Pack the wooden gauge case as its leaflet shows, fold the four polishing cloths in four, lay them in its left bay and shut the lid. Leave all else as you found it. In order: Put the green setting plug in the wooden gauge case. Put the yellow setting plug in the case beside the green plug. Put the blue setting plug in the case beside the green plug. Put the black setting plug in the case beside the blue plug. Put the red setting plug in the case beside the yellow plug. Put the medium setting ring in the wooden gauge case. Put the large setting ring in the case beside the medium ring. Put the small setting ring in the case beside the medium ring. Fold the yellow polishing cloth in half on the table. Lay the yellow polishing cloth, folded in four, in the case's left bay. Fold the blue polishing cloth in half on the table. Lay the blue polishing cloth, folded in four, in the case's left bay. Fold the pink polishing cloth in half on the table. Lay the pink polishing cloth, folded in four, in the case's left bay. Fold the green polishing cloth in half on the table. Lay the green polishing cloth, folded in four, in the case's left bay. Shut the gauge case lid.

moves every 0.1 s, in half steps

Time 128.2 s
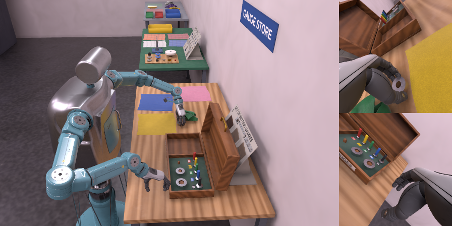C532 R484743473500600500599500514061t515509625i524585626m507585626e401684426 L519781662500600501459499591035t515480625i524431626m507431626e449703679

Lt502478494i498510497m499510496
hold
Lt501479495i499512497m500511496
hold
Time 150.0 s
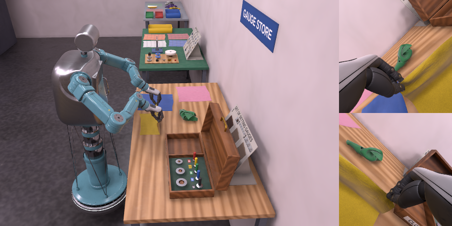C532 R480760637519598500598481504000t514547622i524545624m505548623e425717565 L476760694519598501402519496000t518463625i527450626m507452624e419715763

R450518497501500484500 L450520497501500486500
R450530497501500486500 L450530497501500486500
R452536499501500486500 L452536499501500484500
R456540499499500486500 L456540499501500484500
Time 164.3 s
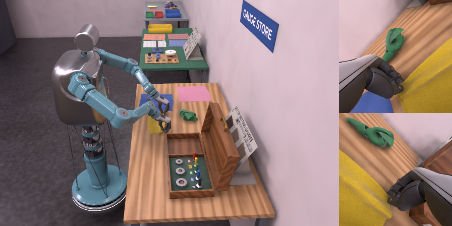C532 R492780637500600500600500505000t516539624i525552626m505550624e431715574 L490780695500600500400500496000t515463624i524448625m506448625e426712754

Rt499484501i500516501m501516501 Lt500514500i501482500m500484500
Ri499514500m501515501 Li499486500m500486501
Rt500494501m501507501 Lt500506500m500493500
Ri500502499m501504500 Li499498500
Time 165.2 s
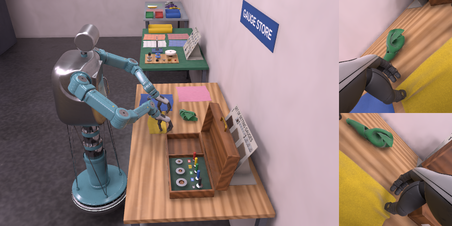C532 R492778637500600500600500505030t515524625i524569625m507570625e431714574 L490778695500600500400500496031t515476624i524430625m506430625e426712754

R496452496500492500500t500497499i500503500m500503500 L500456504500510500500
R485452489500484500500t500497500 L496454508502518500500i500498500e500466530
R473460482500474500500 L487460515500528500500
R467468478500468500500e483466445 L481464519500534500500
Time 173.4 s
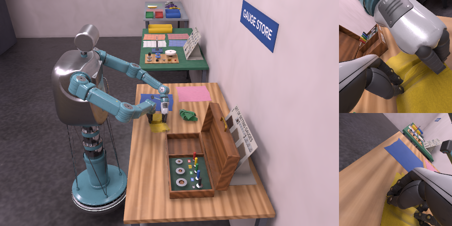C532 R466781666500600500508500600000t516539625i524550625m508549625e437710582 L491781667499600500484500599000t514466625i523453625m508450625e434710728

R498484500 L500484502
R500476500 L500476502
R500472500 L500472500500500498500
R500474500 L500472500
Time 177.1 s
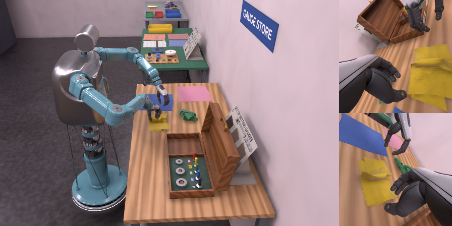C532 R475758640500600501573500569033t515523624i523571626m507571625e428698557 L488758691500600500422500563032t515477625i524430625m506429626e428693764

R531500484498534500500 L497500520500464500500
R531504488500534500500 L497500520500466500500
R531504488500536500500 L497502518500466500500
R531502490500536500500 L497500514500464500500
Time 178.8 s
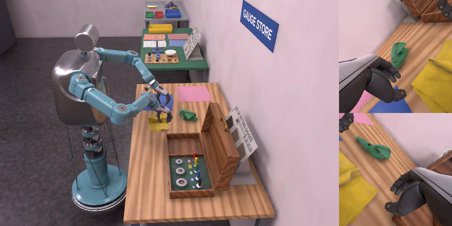C532 R491761636499600500598501519030t515525624i523570625m507570625e433703567 L488761696500600500401500511029t515475625i524431625m506431626e428698762

R533538550500488498500t500505499i500497499m500498499 L533540458500508500500
R533546552500488498500t500498500i501500500m500499500 L535544456500508500500
R529550546500490498500 L528552464500508500500
R520558529500494500500i500501501m500500501 L519558477
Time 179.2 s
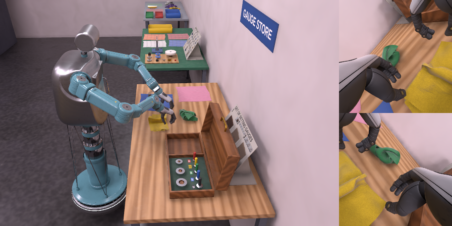C532 R498771647500600500596500528027t515526624i524568625m507568625e437708578 L495772687499600500401499517028t515474625i524431625m506431626e432702751

R509560515e500522530 L509560488500502500500
R502552506 L502548496
R500534502500500498500 L500532498
R500518500 L500518500
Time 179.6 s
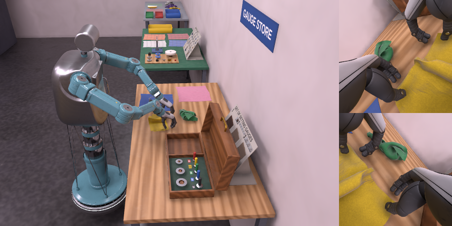C532 R499781648500600500596500528028t515525624i524569626m507569625e436712583 L496781686499600500401499517028t515474625i524431625m506431626e431708747

hold
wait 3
R500502498 L500502500
L500504500
R500504500
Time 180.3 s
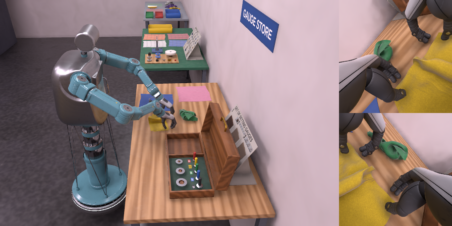C532 R499781648500600500596500528028t515525624i524569626m507569625e436712583 L496781686500600500401500517028t515474625i524431625m506431626e431709746

L500502500
L500504500
R500504500t500500501 Lt500501500
L500504500
Rt500504501i500493500m500495500 Lt500494500i500505500m500506500
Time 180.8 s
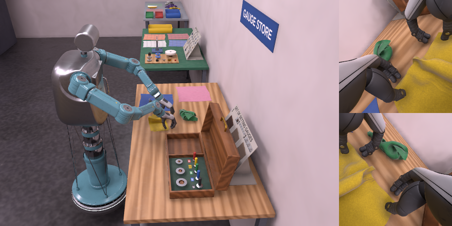C532 R499781648500600500596500528028t515525624i524569626m507569625e436713583 L496782686500600500401500517028t515474625i524431625m506431626e431709746

Rt500505500
Rt500506500i500493500m500495500 Li500505500m500506500
Rt500507500i500493500m500494500 Lt501494500i500505500m500506500
Ri500493500m500495500 Lt501494500i500505500m500506500
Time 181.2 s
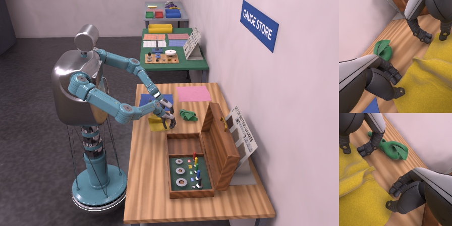C532 R499781648500600500596500528017t515530625i524561626m507563626e436713583 L496782686499600500401499517017t514469625i524437625m506438626e431709746

Rt500506500i500493500m500494500 Lt501494500i500505500m500506500
Rt501507499i500492499m500494499 Lt500493499i500506500m500506499
Rt501507499i500493499m500494500 L500506502t500492499i500506500m500506499
Rt500507500i500493499m500495500 Li500506500m500506500
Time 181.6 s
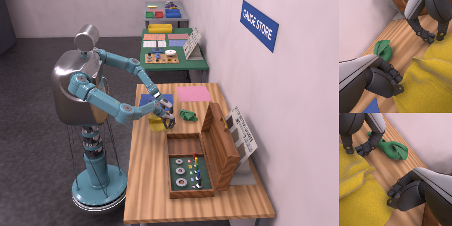C532 R499781648500600500596500528003t515536625i524552626m507556625e436713583 L496782686499600500401499517004t515463625i524444626m506445625e431709746

Rt500506500i500494499m500495500 Lt500494500i500506500m500505500
Rt500506499m500494499 Lt500494500i500506500m500506500
Rt500506499m500493499 Lt500498499i499507498m500505499
Rm499497499 Lt501488497i498506498m500506497
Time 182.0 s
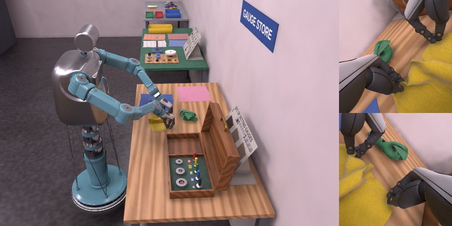C532 R499781648500600500596500528000t515538625i524547625m507552626e436713583 L496781686500600500401500517000t515463626i525449626m506448627e431709746

Rt501513496i498496498m499495497 L500506502t502479492i497509496m499510494
Rt502520493i497493497m499493496 Lt503472489i496510496m499513493
R502504498t503524490i496491496m499491495
hold
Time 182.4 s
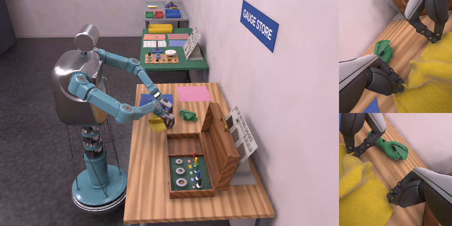C532 R499781648500600500596500528000t514541625i523545624m507548624e436713583 L496781686500600500401500517000t514463626i523451625m509449626e431709746

L500504500i497511495
hold
hold
R498490498 L498492504
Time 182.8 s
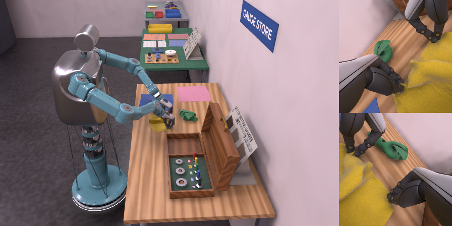C532 R499781648500600500596500528000t514542624i523545624m507548625e436713583 L496781686500600500401500517000t514462626i523450626m508449626e431709746

R496476494 L496478506t503473489
R492458492502506500500 L492458508500494498500
R485446487502510500500 L483444511500490498500
R477436483500514500500 L477434515500488500500
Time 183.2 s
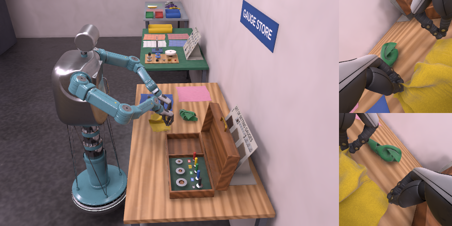C532 R496772646500600500597499524000t514542625i523545624m507548625e436710578 L494772688501600500401501512000t514462626i523450626m508450626e431706751

R475432481498516502500t502505498i501500500m499500500 L475432517500488500500e500466530
R479430483500516502500i501503501 L479432517500488500500
R481434485500516500500t502506498e505468480 L483434515502488502500
R487436489500514500500t502508498i499501500m500498499 L487436511500488502500
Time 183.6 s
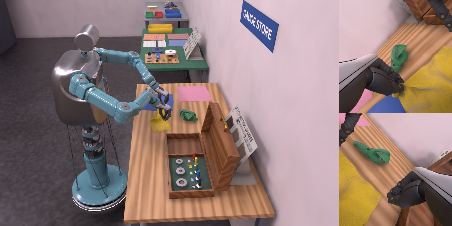C532 R492759643500600500599499513000t514541624i524547625m506550625e436704573 L490760691500600500400500505000t514462626i523450626m508450626e431699757

R493436490500510502500t502507498 L493434510500490500500
R498434492500508502500t501503499i500502500m501500500 L500434508500492500500
R502436492498508500500 L504436506500492502500
R502452496498506500500t501503499i501503501 L504452502500494502500
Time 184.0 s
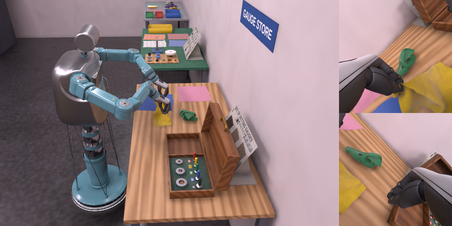C532 R492744641500600500600500506000t514541625i523547625m507550625e438699571 L489744693500600500400500497000t514462626i523450626m508450626e431693759

R502470498500504500500 L504470502502496500500e504478498
R502484500 L502486500
Ri501502500m499500500
hold
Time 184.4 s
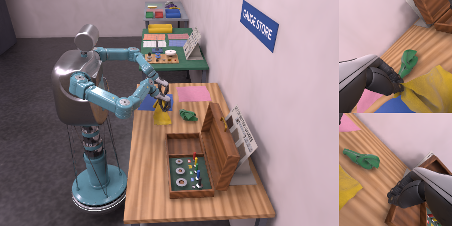C532 R492741641500600500600500504000t514541625i523548625m506550625e438696572 L489742693500600501400500496000t514462626i523450626m508450626e432690758

R500502500
hold
hold
hold
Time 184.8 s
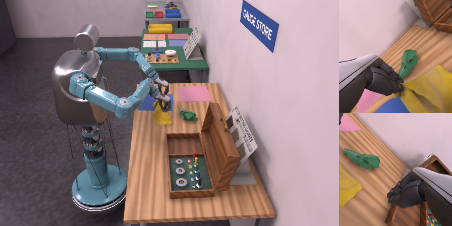C532 R492741641500600500600500505000t514541625i523548625m506550625e438697572 L489742693500600501400500496000t514462626i523450626m508450626e432690758

hold
Rt500503499m501499500
hold
Ri501503501
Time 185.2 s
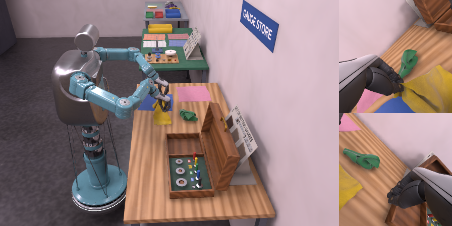C532 R492741641500600500600500505000t514541625i523548625m506550625e438697572 L489742693500600501400500496000t514462626i523450626m508450626e432690758

Rt500502499
hold
hold
Rt500503499i501502500
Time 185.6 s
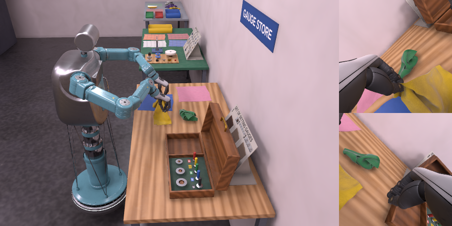C532 R492742641500600500600500505000t514541624i524549625m507550626e438697572 L489742693500600501400500496000t514462626i523450626m508450626e432690758

Rm500499499
hold
hold
hold
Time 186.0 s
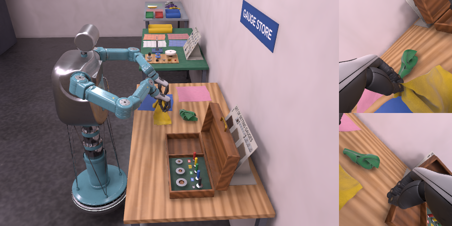C532 R492741641500600500600500505000t514541624i524548625m507550625e438697572 L489742693500600501400500496000t514462626i523450626m508450626e432690758

Ri500502500
hold
hold
hold
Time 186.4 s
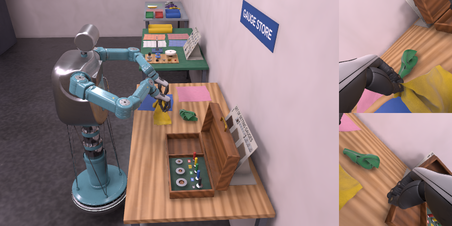C532 R492741641500600500600500505000t514540624i523547625m507550625e438697572 L489742693500600501400500496000t514462626i523450626m508450626e432690758

Rm499499500
hold
hold
hold
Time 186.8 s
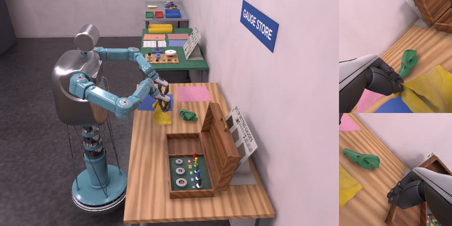C532 R492741641500600500600500505000t514540624i523547625m506550625e438697572 L489742693500600501400500496000t514462626i523450626m508450626e432690758

hold
hold
hold
Ri501503500
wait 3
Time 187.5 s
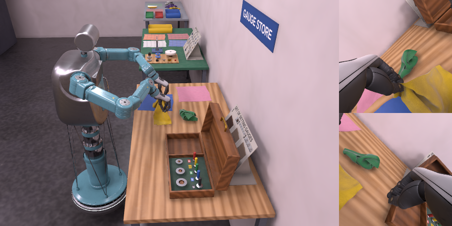C532 R492741641500600500600500505000t514540624i523547625m506550625e438697572 L489742693500600501400500496000t514462626i523450626m508450626e432690758

hold
hold
hold
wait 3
L496498500 B502500500
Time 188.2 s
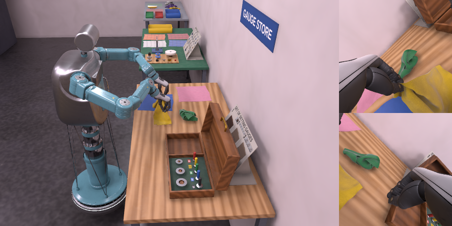C532 R492741641500600500600500505000t514540624i523547625m506550625e438697572 L489742693500600501400500496000t514462626i523450626m508450626e432690758

L490498499 B504500500
L486500501 B507500500
L482502501 B510500500
L478502499 B512499500
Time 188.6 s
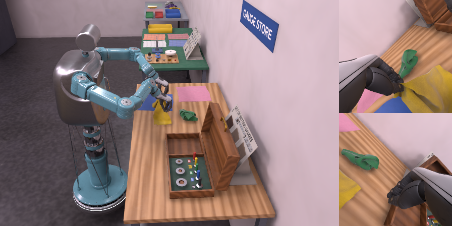C532 R494741641500600500600500505000t514540624i523547625m506550625e441697572 L489742694500600501400500496000t514462626i523450626m508450626e434691760

L474500496 B513499500
L470500498 B513500500
L468500498 B514500500
L468500500 B515500500
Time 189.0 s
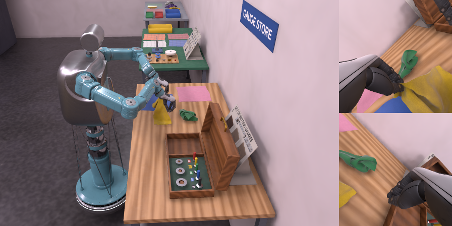C532 R500742641500600500600500505000t514540624i523547625m506550625e447697572 L489742693500600501400500496000t514462626i523450626m508450626e439691761

L470500498 B515500500
L472500498 B513500500
L474500498 B512500500
L478500499 B510500500
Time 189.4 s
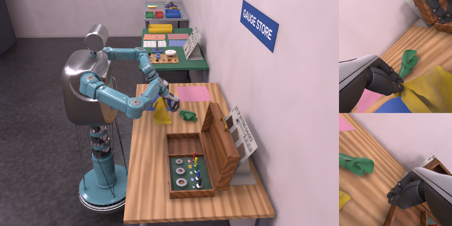C532 R507742641500600500600500505000t514540624i523547625m506550625e453697572 L489742693500600501400500496000t514462626i523450626m508450626e444692763

L484500499e500494504 B508500500
L488500499 B506500500
L492498500
L496500500
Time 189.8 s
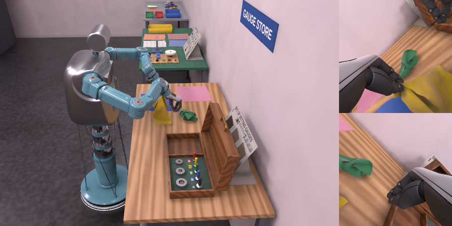C532 R509742642500600500600500505000t514540624i523547625m506550625e456697572 L490742693500600501400500496000t514462626i523450626m508450626e447691764

Ri501503500
Ri501504500
hold
hold
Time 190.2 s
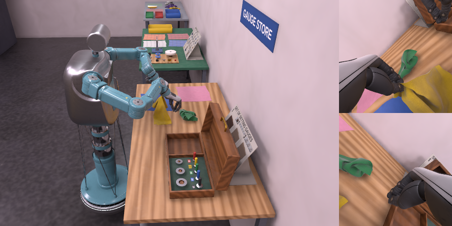C532 R509741641500600500600500505000t514540624i523548625m506550625e455697572 L489742693500600501400500496000t514462626i523450626m508450626e446691764

hold
hold
hold
R498504504500492500500i502506501 L502504502
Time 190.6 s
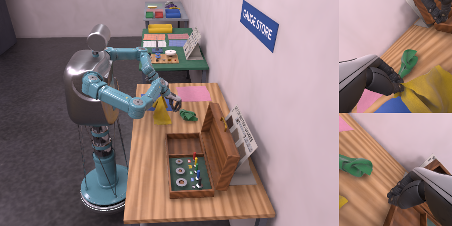C532 R509742641500600500600500505000t514540624i523548625m506550625e455697572 L489742693500600501400500496000t514462626i523450626m508450626e446691764

R495508510500484500500t500496500i502508502m501505501 L504508502
R493514516500474500500t500485500i504519502m501518502 L504512504
R493516518500468500500t499476500i502525501m501521500 L506514504
R493518520500466500500t500480500i500519500m500515499 L508516506
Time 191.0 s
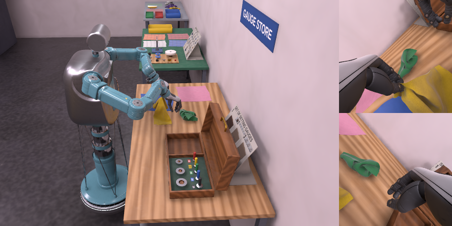C532 R508744644500600500598500521019t514529625i526562627m507564627e455698571 L490744694500600501400500496000t514462626i523450626m508450626e446692764

R491518519500466500500i499513499m500511499 L508516506
R491518519500464500500t501497500i499506499 L506516504
R491518519500464500500i499503499 L506516504
R493518520500466500500 L506516504
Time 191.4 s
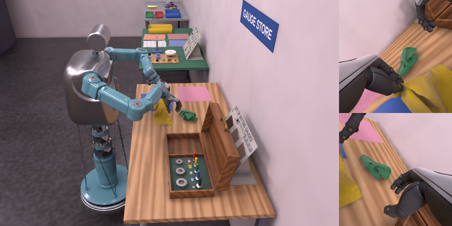C532 R506748648500600500589500546042t514518624i525575626m507574626e454699570 L491747695500600501400500496000t514462626i523450626m508450626e445694764

R493518522502466500500 L508516506
R491518521502466500500e502498502 L508516506
R491518519500466500500t501501500i499499500 L506516506
R493518520500466500500 L506516504
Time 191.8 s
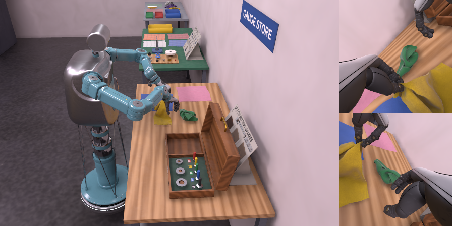C532 R504752653500600500575500566041t514518624i524575626m507575626e454699571 L493751696500600501400500496000t514462626i523450626m508450626e445696765

R491518521500464500500 L508516504
R491518521500464500500 L508514504
R491518519500466500500 L506514506
R491518519500466500500 L506516506498500500500
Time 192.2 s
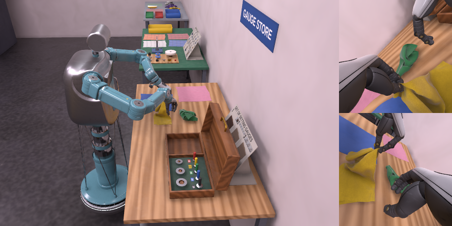C532 R503755657500600500556500583040t515519624i523574626m507575626e455700574 L494754697500600501400500496000t514462626i523450626m508450626e444697765

R491518519500464500500 L506516504
R493518520500464500500 L508516504
R493518520500466500500 L508516504
R491518519500466500500 L508516506
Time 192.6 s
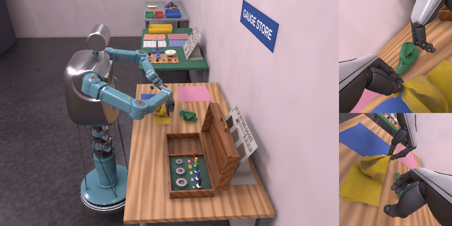C532 R501759661500600500533500594040t515519624i523574626m507575626e456702578 L496757698500600500400500496000t514462626i523450626m508450626e443699765

R491518519500466500500 L506516506
R493514516500474500500 L504512504
R497508510500484500500 L502508502
R498504504500492500500
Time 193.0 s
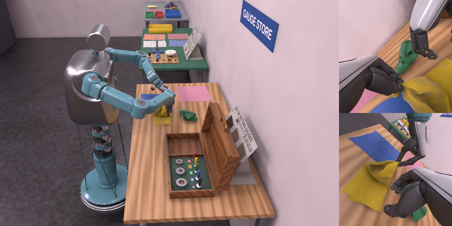C532 R499762665500600500515500599040t515519624i523574626m507575626e457704583 L497760699500600500400500496000t514462626i523450626m508450626e443700765

hold
hold
hold
hold
